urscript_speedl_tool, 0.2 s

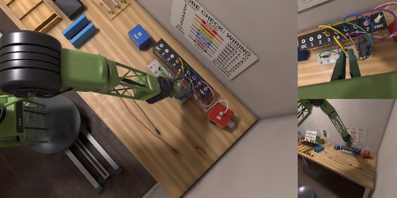R 96 1046 264, 39 85 36, 68 0 -73, 11. Camera 1188, -3 99 17, 100 3 0

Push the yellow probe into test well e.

speedl(in_tool([-0.062, 0.001, 0.098, 0.00, 0.05, 0.00]), a=5)
rq_move(255)
